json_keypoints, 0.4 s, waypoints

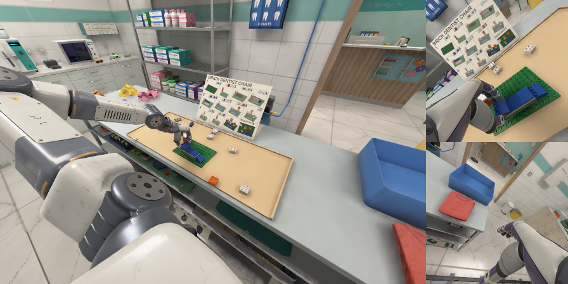R 350 -486 308, 0 0 -100, 100 0 0, 96, tips 15 -12 123, 21 106 124, 4 106 125, -13 107 122, -28 104 102. L 329 579 65, 2 -2 -100, -97 -25 -2, 26, tips 15 -26 124, 24 -66 126, 6 -67 125, -10 -43 56, -22 -42 51. Base. Head 52 39. Camera 103 67 518, 48 61 -63, 78 -62 0
{"right": {"points": [350.3, -486.2, 427.5, 292.5, -486.2, 307.5, 408.5, -486.0, 307.6], "thumb": [14.9, -12.0, 123.1], "index": [21.1, 105.6, 124.2], "middle": [3.9, 106.3, 125.3], "ring": [-12.6, 106.7, 121.6], "little": [-28.1, 104.4, 102.2]}, "left": {"points": [326.1, 581.0, 184.5, 306.5, 572.8, 64.2, 350.7, 584.3, 64.8], "thumb": [15.0, -25.8, 124.0], "index": [24.0, -66.3, 125.6], "middle": [5.7, -66.5, 125.3], "ring": [-9.8, -43.4, 55.7], "little": [-22.0, -42.1, 50.9]}, "base": [0.0, 0.0, 0.000], "head": [0.901, 0.682]}

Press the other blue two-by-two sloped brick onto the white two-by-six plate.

{"right": {"points": [350.8, -485.9, 427.5, 292.9, -485.8, 307.5, 408.9, -485.7, 307.6]}, "left": {"points": [324.1, 581.5, 182.9, 310.9, 575.1, 62.8, 341.4, 582.7, 63.2], "thumb": [18.1, -54.0, 114.1], "index": [21.8, -50.3, 120.4], "middle": [5.2, -52.9, 120.1], "ring": [-9.9, -43.7, 55.5], "little": [-21.6, -42.1, 50.9]}, "base": [0.1, 0.0, -0.001]}
